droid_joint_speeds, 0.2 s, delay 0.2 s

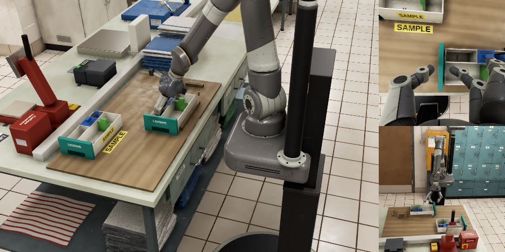R joints 45 6 28 140 6 11 64, 498 -121 1022, 44 -6 -90, -5 -100 5, 35, tips 0 -30 175, 30 106 170, 0 28 178, -30 106 171. Torso joints 802. Base. Camera -147 1277 1946, 29 -78 -56, -95 -32 -5

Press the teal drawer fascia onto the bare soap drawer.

[-0.01, -0.24, -0.07, 0.01, 0.16, 0.27, -0.27, 0.48, 0.000, 0.000, 0.000, 0.000, 0.015, -0.014, 0.000, 0.000, 0.000, 0.000, 0.015, -0.010, 0.000, 0.000, 0.000, 0.00]
